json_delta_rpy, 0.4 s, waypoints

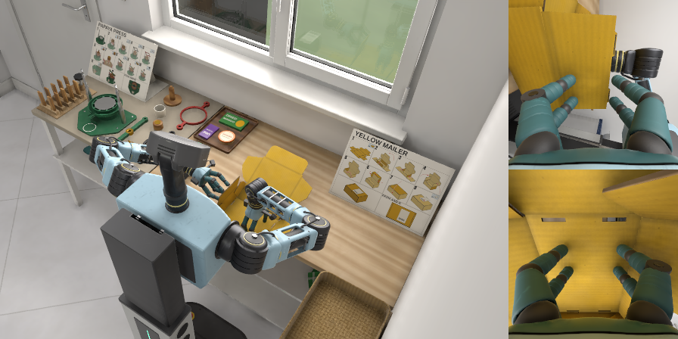R 411 -45 17, 0 0 -100, -100 2 0, 66, tips 19 -42 131, 19 40 130, -19 39 131, -19 -39 131. L 401 107 135, -2 -97 -24, 0 -24 97, 48, tips 18 33 131, 19 -32 131, -19 -32 131, -19 33 131. Base. Camera -531 -607 1492, 59 36 -72, 55 -84 3

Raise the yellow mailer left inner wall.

{"right": {"position": {"x": -1.2, "y": -0.9, "z": -6.3}, "rotation": {"roll": -0.4, "pitch": 0.1, "yaw": -0.1}, "grip": 0.64, "thumb": {"thumb_x": 0.0, "thumb_y": -0.9, "thumb_z": 0.0}, "index": {"index_x": 0.0, "index_y": 5.2, "index_z": 0.9}, "middle": {"middle_x": 0.0, "middle_y": 6.7, "middle_z": 0.9}, "ring": {"ring_x": 0.0, "ring_y": -6.3, "ring_z": -0.2}}, "left": {"position": {"x": 0.3, "y": -18.3, "z": -4.4}, "rotation": {"roll": -1.0, "pitch": 0.0, "yaw": 0.3}, "grip": 0.45, "thumb": {"thumb_x": 0.0, "thumb_y": 0.1, "thumb_z": 0.0}, "index": {"index_x": 0.0, "index_y": -2.0, "index_z": 0.1}, "middle": {"middle_x": 0.0, "middle_y": -1.3, "middle_z": 0.0}, "ring": {"ring_x": 0.0, "ring_y": -0.6, "ring_z": 0.1}}, "base": {"forward": -0.1, "left": 0.0, "turn_left": 0.0}}
